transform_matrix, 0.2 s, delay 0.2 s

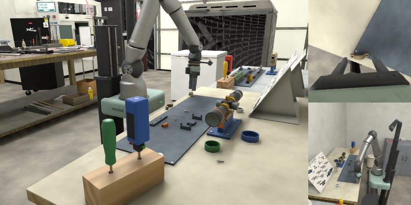R 286 224 44, 0 -15 -99, 56 -82 12, 76. Base. Camera 791 -1048 378, -49 82 -30, 86 51 -2
matrix: 0.831 0.557 -0.002 0.286 0.550 -0.822 -0.146 0.224 -0.084 0.120 -0.989 0.044; gripper: 0.076
base: 0.000 0.000 0.000

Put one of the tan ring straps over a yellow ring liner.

matrix: 0.831 0.556 -0.012 0.283 0.549 -0.824 -0.144 0.219 -0.090 0.113 -0.989 0.014
